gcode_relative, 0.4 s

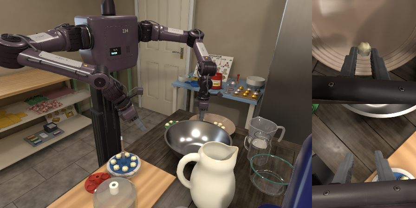R 438 -121 155, 27 46 -85, 87 -50 1, 35. L 489 272 61, 1 0 -100, 62 -78 0, 22. Base. Camera 1023 -602 618, -65 63 -43, 70 72 0

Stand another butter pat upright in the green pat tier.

T1 G91 G1 X0.2 Y-0.4 Z-0.1
T2 G91 G1 X-65.2 Y-63.8 Z-2.8 A0.2 B0.1 C-21.8 S20.5
